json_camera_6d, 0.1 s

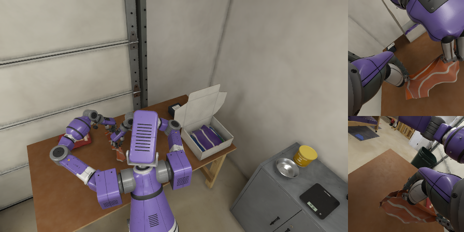R -367 197 1375, -7 71 70, -86 32 -41, 0, tips 16 43 122, 22 58 125, 4 57 124, -13 53 122. L -439 108 1457, -8 71 70, -86 31 -41, 0, tips 16 -49 121, 19 -58 125, 4 -51 123, -13 -51 121. Base. Camera 1390, 8 -71 -70
{"right": {"position": [-0.367, 0.197, 1.375], "rotation": [0.512, 0.631, -0.583, -0.856, 0.316, -0.409], "gripper": 0.000, "thumb": [0.016, 0.043, 0.122], "index": [0.022, 0.058, 0.125], "middle": [0.004, 0.057, 0.124], "ring": [-0.013, 0.053, 0.122]}, "left": {"position": [-0.439, 0.108, 1.457], "rotation": [0.507, 0.635, -0.583, -0.858, 0.312, -0.408], "gripper": 0.000, "thumb": [0.016, -0.049, 0.121], "index": [0.019, -0.058, 0.125], "middle": [0.004, -0.051, 0.123], "ring": [-0.013, -0.051, 0.121]}, "base": [0.000, 0.000, 0.000]}

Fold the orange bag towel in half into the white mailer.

{"right": {"position": [-0.386, 0.210, 1.360], "rotation": [0.512, 0.632, -0.582, -0.856, 0.317, -0.409], "gripper": 0.000, "thumb": [0.017, 0.057, 0.115], "index": [0.021, 0.045, 0.120], "middle": [0.004, 0.052, 0.122], "ring": [-0.013, 0.053, 0.122]}, "left": {"position": [-0.458, 0.120, 1.442], "rotation": [0.507, 0.634, -0.584, -0.858, 0.312, -0.407], "gripper": 0.000, "thumb": [0.020, -0.076, 0.104], "index": [0.020, -0.035, 0.115], "middle": [0.005, -0.045, 0.120], "ring": [-0.013, -0.052, 0.121]}, "base": [0.000, 0.000, 0.000]}
